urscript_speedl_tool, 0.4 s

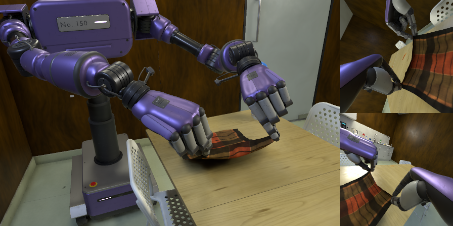R 73 414 661, 40 91 9, 72 -26 -64, 0, tips 27 68 216, 29 94 218, 12 79 110, -18 75 98, -39 73 89. L 326 413 745, 41 84 -37, 29 26 92, 0, tips 24 -71 219, 29 -94 221, 11 -78 110, -17 -75 98, -39 -73 89. Camera 1272, -2 40 92, 100 6 0

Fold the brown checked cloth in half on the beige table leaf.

speedl(in_tool([0.000, 0.000, 0.000, 0.00, 0.00, 0.00]), a=5) # right
rq_move(255) # right
set_thumb([0.000, 0.000, 0.000]) # right
set_index([0.000, 0.000, 0.000]) # right
set_middle([0.000, 0.000, 0.000]) # right
set_ring([0.000, 0.000, 0.000]) # right
set_little([0.000, 0.000, 0.000]) # right
speedl(in_tool([0.000, 0.000, 0.000, 0.00, 0.00, 0.00]), a=5) # left
rq_move(255) # left
set_thumb([0.000, 0.000, 0.000]) # left
set_index([0.000, 0.000, 0.000]) # left
set_middle([0.000, 0.000, 0.000]) # left
set_ring([0.000, 0.000, 0.000]) # left
set_little([0.000, 0.000, 0.000]) # left
